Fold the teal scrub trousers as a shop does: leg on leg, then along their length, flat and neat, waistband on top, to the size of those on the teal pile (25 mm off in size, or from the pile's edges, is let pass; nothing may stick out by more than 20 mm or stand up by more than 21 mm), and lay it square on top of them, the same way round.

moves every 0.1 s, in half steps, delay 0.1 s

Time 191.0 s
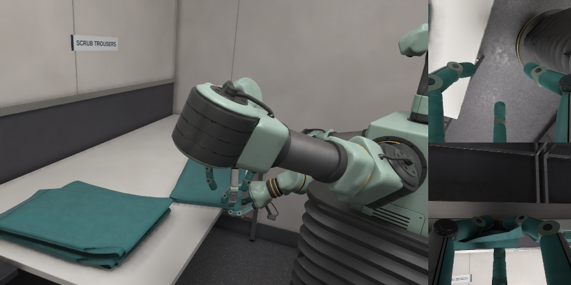C518 R524627477417554517457458421004t500491639i505502637m485507643e600584531 L519588425500599512585493553072t500544646i538478646m462478646e506527350

R508498498t500514492i480490486m530484478
R506498499t500515492i480489485m530485478
R504496500t500516490i478489483m531484476
R504496500t500518488i477488481m532484474
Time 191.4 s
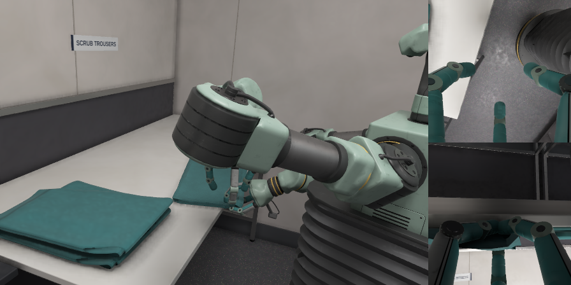C518 R524626477417554517456458421001t500493640i504501638m487505642e600583531 L519588425500599512585493553072t500544646i538478646m462478646e506527350

R504494500t500520487i476487480m533483473
R504492500
R505490502e496486500
Rt500521486i475487479m534483472
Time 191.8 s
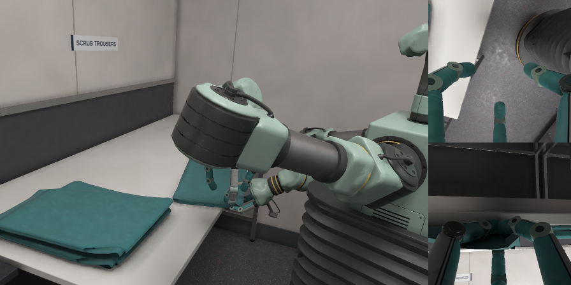C518 R525625477418554516456458421001t500493642i504501639m488505644e600582531 L519588425500599512585493553072t500544646i538478646m462478646e506527350

R504492500i475487478m534483471
Rt500521485
Ri474486477
hold
